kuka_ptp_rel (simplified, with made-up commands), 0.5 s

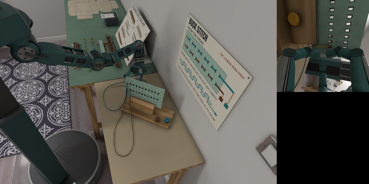R joints 22 52 47 -45 -110 143, 408 -320 128, -91 -34 -22, -36 42 83, 16, tips 0 -16 136, 14 8 137, -14 8 136. Torso joints 581. Base. Camera -194 -753 889, 56 37 -74, 59 -81 4

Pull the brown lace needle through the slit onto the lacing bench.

PTP_REL {A1 0.01, A2 0.26, A3 -0.98, A4 0.09, A5 0.23, A6 0.97}
GRIP(16.3)
